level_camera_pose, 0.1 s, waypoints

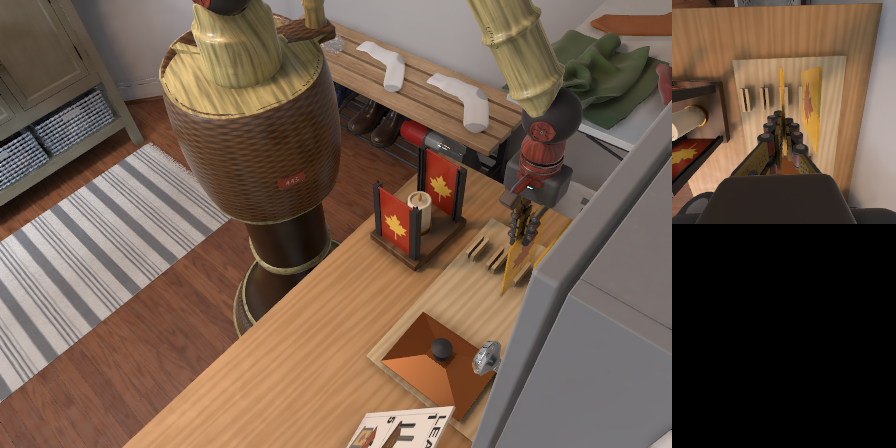R 266 793 580, 3 100 -3, 73 -4 -68, 3. Camera 956, -8 78 62, 99 10 0
R567698395503600497573496432003

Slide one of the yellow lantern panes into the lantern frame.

R566692395502600497573496431000
